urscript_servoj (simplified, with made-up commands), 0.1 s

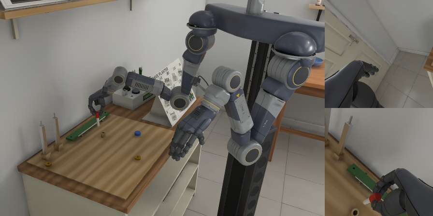R joints 63 18 -27 90 -3 -71 18, 425 -521 140, 0 0 -100, 61 -79 0, 14, tips 15 32 125, 24 61 126, 7 61 125, -10 42 58, -22 41 52. L joints -13 26 1 126 -8 -115 6, 428 145 325, 0 0 -100, -100 0 0, 96, tips 15 12 123, 21 -106 124, 4 -106 125, -13 -107 122, -28 -104 102. Torso joints 775. Base. Camera 959 703 835, -54 -71 -45, -81 58 5
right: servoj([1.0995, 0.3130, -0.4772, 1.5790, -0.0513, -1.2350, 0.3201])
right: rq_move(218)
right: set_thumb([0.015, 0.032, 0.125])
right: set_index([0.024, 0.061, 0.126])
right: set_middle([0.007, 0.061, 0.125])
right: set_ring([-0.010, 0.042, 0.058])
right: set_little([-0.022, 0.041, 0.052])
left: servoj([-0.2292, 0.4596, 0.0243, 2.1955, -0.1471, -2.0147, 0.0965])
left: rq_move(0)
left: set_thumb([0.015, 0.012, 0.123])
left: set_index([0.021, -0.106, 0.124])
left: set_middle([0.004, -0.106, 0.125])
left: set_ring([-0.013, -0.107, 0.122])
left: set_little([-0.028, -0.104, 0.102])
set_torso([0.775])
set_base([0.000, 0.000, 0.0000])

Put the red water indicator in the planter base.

right: servoj([1.1341, 0.3561, -0.4694, 1.5384, 0.0859, -1.2097, 0.1263])
right: rq_move(254)
right: set_thumb([0.016, 0.041, 0.122])
right: set_index([0.024, 0.057, 0.124])
right: set_middle([0.006, 0.058, 0.124])
right: set_ring([-0.010, 0.042, 0.057])
right: set_little([-0.021, 0.040, 0.053])
set_base([0.000, 0.000, 0.0001])
